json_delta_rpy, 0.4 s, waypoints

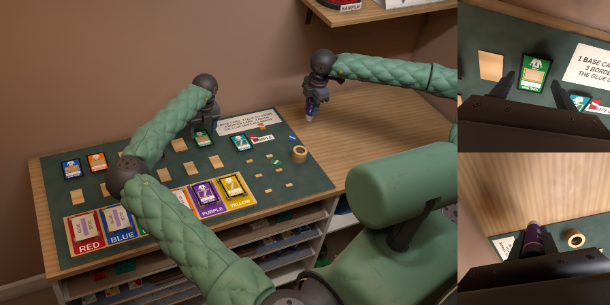R 724 -481 123, 0 0 -100, -98 22 0, 29. L 896 -116 47, 1 0 -100, -22 -98 0, 74. Base. Camera -132 600 1163, 55 -46 -69, -58 -81 7

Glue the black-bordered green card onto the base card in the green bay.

{"right": {"position": {"x": 0.4, "y": 0.0, "z": -0.3}, "grip": 0.19}, "left": {"position": {"x": 0.2, "y": 1.1, "z": -20.0}}}
